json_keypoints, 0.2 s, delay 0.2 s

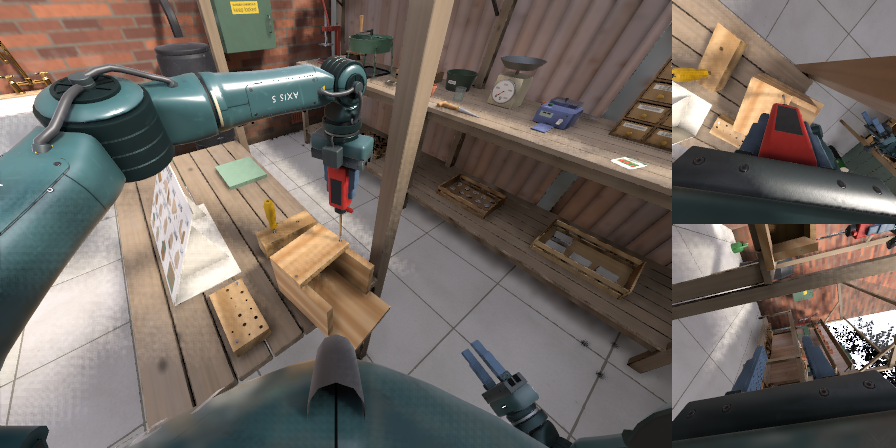R 315 -326 15, 91 41 0, -1 2 100, 51. L 542 -11 322, 1 -1 -100, -49 -87 0, 42. Base. Head 0 44. Camera 109 0 634, 72 0 -69, 0 -100 0
{"right": {"points": [205.5, -375.4, 14.9, 315.1, -326.5, -20.2, 314.3, -325.0, 50.3]}, "left": {"points": [541.0, -10.2, 442.5, 527.1, -38.1, 322.5, 557.3, 15.8, 322.4]}, "base": [0.0, 0.0, 0.000], "head": [0.000, 0.768]}

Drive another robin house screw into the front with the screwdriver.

{"right": {"points": [206.5, -375.7, 14.9, 316.1, -326.8, -20.5, 315.5, -325.3, 50.0]}, "left": {"points": [542.4, -10.2, 424.7, 528.8, -33.6, 304.9, 554.6, 11.4, 304.4]}, "base": [0.0, -0.1, 0.000]}
